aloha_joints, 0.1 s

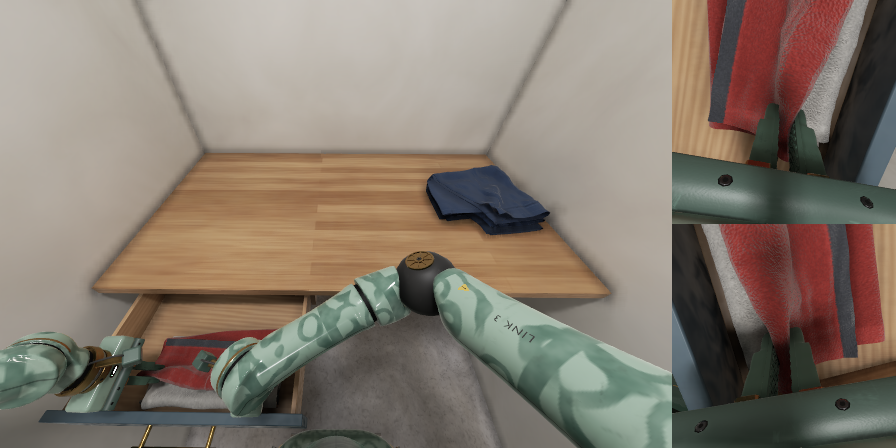R joints 73 -15 -113 93 73 -83 54, 268 171 747, 15 21 -97, 99 0 15, 12. L joints 46 94 -89 124 73 -37 -43, 273 393 752, 14 -21 -97, -99 0 -15, 10. Torso joints 288. Base. Head 0 46. Camera 167 0 1325, 70 0 -72, 0 -100 0
[0.800, 1.647, -1.554, 2.167, 1.270, -0.649, -0.750, 0.10, 1.272, -0.265, -1.976, 1.620, 1.275, -1.455, 0.935, 0.11, 0.288, 0.000, 0.000, 0.000, 0.000, 0.799]

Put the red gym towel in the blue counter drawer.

[0.800, 1.653, -1.553, 2.177, 1.259, -0.659, -0.742, 0.32, 1.274, -0.261, -1.974, 1.622, 1.277, -1.454, 0.933, 0.32, 0.288, 0.000, 0.000, 0.000, 0.000, 0.799]
